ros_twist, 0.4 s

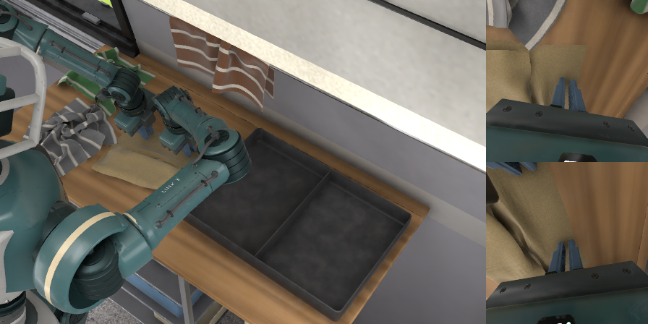R 527 -11 16, 21 0 -98, 98 -2 21, 8. L 504 112 18, 21 0 -98, 98 -1 21, 9. Base. Camera -255 -763 1290, 51 38 -78, 60 -80 0

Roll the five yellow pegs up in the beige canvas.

right_twist: {linear: {x: 0.001, y: -0.002, z: -0.008}, angular: {x: 0.00, y: 0.00, z: 0.00}}
right_gripper: {position: 0.009}
left_twist: {linear: {x: 0.003, y: 0.000, z: -0.007}, angular: {x: 0.00, y: 0.00, z: 0.00}}
left_gripper: {position: 0.009}
cmd_vel: {linear: {x: 0.000, y: 0.000}, angular: {z: 0.000}}
